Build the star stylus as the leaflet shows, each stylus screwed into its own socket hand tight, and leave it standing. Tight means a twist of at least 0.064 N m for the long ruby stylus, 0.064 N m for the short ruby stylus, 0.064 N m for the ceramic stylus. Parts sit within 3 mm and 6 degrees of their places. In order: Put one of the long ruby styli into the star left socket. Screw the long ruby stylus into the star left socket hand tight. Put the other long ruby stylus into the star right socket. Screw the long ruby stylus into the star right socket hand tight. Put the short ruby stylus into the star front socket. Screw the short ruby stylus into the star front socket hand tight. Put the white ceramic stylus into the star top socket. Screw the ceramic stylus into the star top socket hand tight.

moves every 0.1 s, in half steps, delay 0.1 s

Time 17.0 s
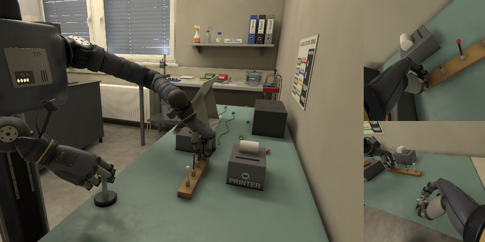C517 R449577381521578559594500467037t515521624i524573625m507572625r490540566l478539559e349545314 L521589435500600500406500533004t515463624i524444625m506443625r491460561l479460555e467532518

Rt500504500i500495500m500495500 L500474500r500499497l500499498
Rt500504500i500495500m500495500 L496456497498498501500
Rt500504500i500495500m500495500 L492446493497496506500
Rt500504500i500495500m500495500 L477460483488486520500r499499499l500499499
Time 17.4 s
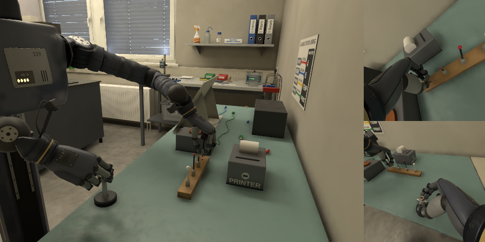C517 R449577381521578559594500467026t515525624i524567625m507566625r490540566l478539559e349545314 L520583435500600499405500532004t515463624i524444625m506443625r491459557l479460552e467530519

Rt499504500i500495500m500499500 L463482470477474533500
R503492501t499500500 L454496464472468541500e503506489
R509482500t500506499i499498499m500497499 L453498465472468541500t500491497r500498499l500499499
R527484499500496500500t502512497i499496498m499494498r500500497l501500498 L451498466474468540500
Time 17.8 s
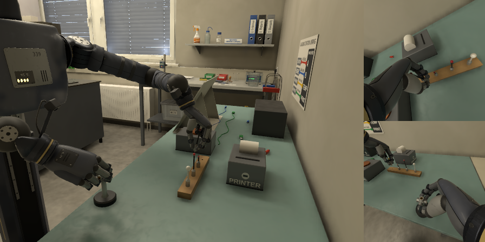C517 R449577381521578559594500467022t515527625i524563626m507564626r490540566l478539559e349545314 L513578429480596483403483517004t515463624i524444625m506443625r490459557l478459552e468530517

R547494499500494500500t502516496i499494498m499492497 L450500464472468541500
R563500497500494500500t501512496i499494498r500500497l501501497 L450500464472468541500
R568500494500492500500t500506498i500497499m500496499r500500497 L451500466472468541500
R566500495500492500500r500500497l500500498e558492506 L451502466472468541500
